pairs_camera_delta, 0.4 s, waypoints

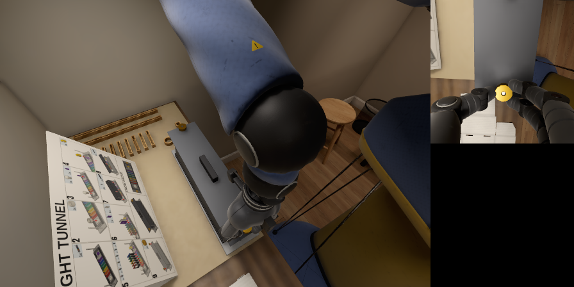R 75 203 490, -1 63 78, 87 -37 31, 18, tips 0 -21 176, 15 20 178, -15 18 177. Base. Camera 663, 1 -62 -78

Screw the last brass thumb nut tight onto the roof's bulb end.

position x=-1 y=-3 z=+1 rotation rx=-0.4 ry=+27.6 rz=+34.5 grip=-15 thumb thumb_x=+0 thumb_y=+17 thumb_z=-7 index index_x=+0 index_y=-15 index_z=-5 middle middle_x=+0 middle_y=-13 middle_z=-5 | base forward=+0 left=+0 turn_left=+0.0
